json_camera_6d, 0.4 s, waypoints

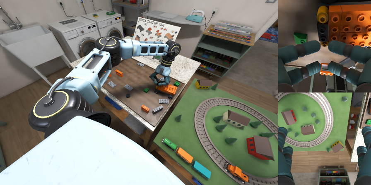R 444 -90 201, 0 61 80, -76 -51 39, 112, tips 19 -66 131, 19 66 131, -19 66 131, -19 -66 131. L 122 -52 604, -19 77 61, 85 44 -29, 9, tips 19 12 109, 19 -13 109, -19 -12 109, -19 13 109. Base. Head 40 53. Camera 1408, 0 -60 -80
{"right": {"position": [0.444, -0.090, 0.201], "rotation": [-0.645, 0.609, -0.462, -0.764, -0.513, 0.392], "gripper": 0.112, "thumb": [0.019, -0.066, 0.131], "index": [0.019, 0.066, 0.131], "middle": [-0.019, 0.066, 0.131], "ring": [-0.019, -0.066, 0.131]}, "left": {"position": [0.122, -0.052, 0.604], "rotation": [0.487, -0.463, 0.740, 0.852, 0.439, -0.286], "gripper": 0.009, "thumb": [0.019, 0.012, 0.109], "index": [0.019, -0.013, 0.109], "middle": [-0.019, -0.012, 0.109], "ring": [-0.019, 0.013, 0.109]}, "base": [0.000, 0.000, 0.000], "head": [0.700, 0.919]}

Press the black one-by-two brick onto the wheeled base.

{"right": {"position": [0.444, -0.090, 0.201], "rotation": [-0.645, 0.609, -0.461, -0.764, -0.513, 0.392], "gripper": 0.112, "thumb": [0.019, -0.066, 0.131], "index": [0.019, 0.066, 0.131], "middle": [-0.019, 0.066, 0.131], "ring": [-0.019, -0.066, 0.131]}, "left": {"position": [0.132, -0.062, 0.600], "rotation": [0.900, -0.186, 0.395, 0.390, 0.748, -0.537], "gripper": 0.000, "thumb": [0.019, 0.004, 0.109], "index": [0.019, -0.006, 0.109], "middle": [-0.019, -0.005, 0.109], "ring": [-0.019, 0.005, 0.109]}, "base": [0.000, 0.000, 0.000], "head": [0.700, 0.918]}
